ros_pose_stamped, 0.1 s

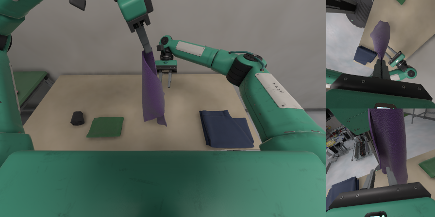R 524 -7 1144, -87 7 -49, 15 98 -11, 33. L 458 50 1370, 9 -24 -97, 94 33 0, 2. Base. Head 0 57. Camera 127 1 1547, 54 0 -84, 0 -100 0
right_pose: {position: {x: 0.5238, y: -0.0066, z: 1.1440}, orientation: {x: -0.092, y: -0.859, z: 0.012, w: 0.504}}
right_gripper: {position: 0.0333}
left_pose: {position: {x: 0.4583, y: 0.0497, z: 1.3704}, orientation: {x: 0.572, y: 0.810, z: -0.073, w: 0.104}}
left_gripper: {position: 0.0024}
base: {forward: 0.0000, left: 0.0000, turn_left: 0.000}
head: {pan: 0.001, tilt: 1.000}

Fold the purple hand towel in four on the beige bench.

right_pose: {position: {x: 0.5238, y: -0.0065, z: 1.1440}, orientation: {x: -0.092, y: -0.859, z: 0.012, w: 0.504}}
left_pose: {position: {x: 0.4582, y: 0.0497, z: 1.3706}, orientation: {x: 0.573, y: 0.809, z: -0.073, w: 0.104}}
left_gripper: {position: 0.0000}
base: {forward: -0.0001, left: 0.0001, turn_left: 0.000}
head: {pan: 0.003, tilt: 0.999}
